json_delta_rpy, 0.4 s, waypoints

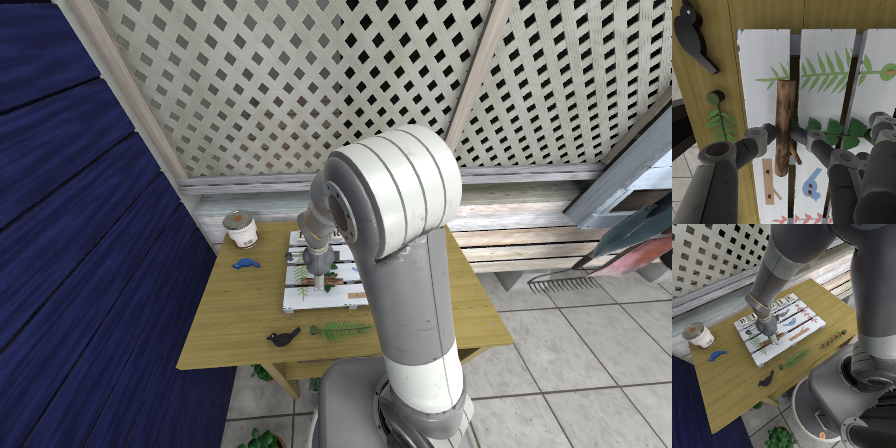R 441 182 110, 0 1 -100, 100 -5 0, 18, tips 0 -22 176, 30 113 166, 0 19 178, -30 113 166. Base. Camera 21 152 810, 70 -4 -71, -6 -100 0

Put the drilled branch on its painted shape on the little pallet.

{"arm": {"position": {"x": -24.2, "y": -120.2, "z": -3.2}, "rotation": {"roll": -0.5, "pitch": 0.0, "yaw": 2.4}, "grip": 0.02, "thumb": {"thumb_x": 0.0, "thumb_y": 2.7, "thumb_z": -0.7}, "index": {"index_x": 0.0, "index_y": 0.1, "index_z": -0.1}, "middle": {"middle_x": 0.0, "middle_y": -4.7, "middle_z": -1.5}, "ring": {"ring_x": 0.0, "ring_y": -0.1, "ring_z": 0.1}}}
